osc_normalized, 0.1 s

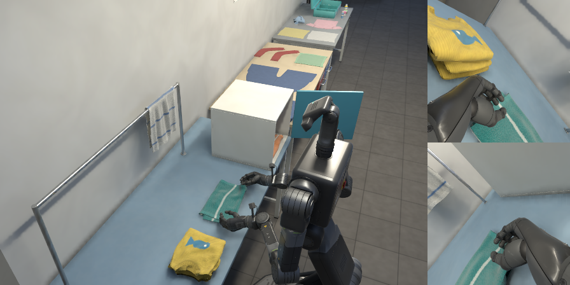R 425 -232 71, 72 64 -27, 61 -77 -19, 15, tips 15 31 124, 21 62 125, 4 62 126, -13 63 122, -27 65 109. L 402 33 72, 82 -51 -27, -47 -86 19, 12, tips 15 -34 124, 21 -61 125, 4 -62 126, -13 -61 121, -28 -63 110. Base. Camera -201 1190 1439, 40 -71 -58, -87 -49 -2

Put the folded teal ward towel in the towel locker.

[0.001, -0.025, 0.006, -0.002, 0.014, 0.000, 0.68, 0.000, 0.000, 0.000, 0.000, 0.000, 0.000, 0.000, 0.000, 0.000, 0.000, 0.000, 0.000, 0.000, 0.000, 0.000, -0.002, 0.028, 0.006, 0.007, 0.016, -0.001, 0.68, 0.000, 0.000, 0.000, 0.000, 0.000, 0.000, 0.000, 0.000, 0.000, 0.000, 0.000, 0.000, 0.000, 0.000, 0.000, 0.000, 0.000, 0.000]
